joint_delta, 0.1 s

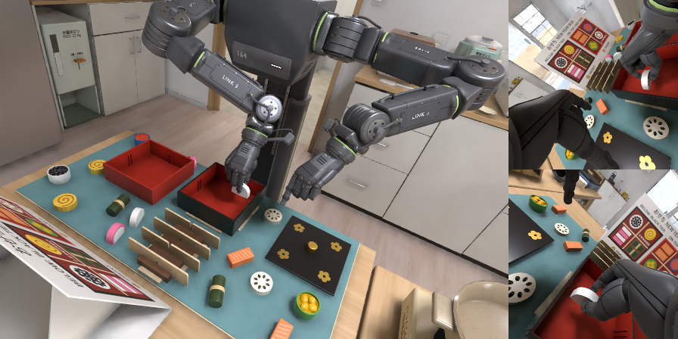R joints 86 -9 -115 97 47 -81 118, 405 143 804, 0 0 -100, 100 3 0, 4, tips 13 26 105, 14 49 106, 5 37 59, -8 34 52, -18 34 47. L joints 107 88 -126 128 68 -39 18, 417 295 871, 0 0 -100, -87 50 0, 60, tips 13 11 103, 13 -88 104, 5 -37 62, -9 -34 56, -18 -33 51. Torso joints 677. Base. Camera 927 381 1281, -75 -31 -59, -48 86 17

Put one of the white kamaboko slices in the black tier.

R497500497497498504500496t500505499i501496499m500500500r500500500l500500500 L500500500500500500500499t500500500i500499500m500500500r500500500l501500500 B500500500
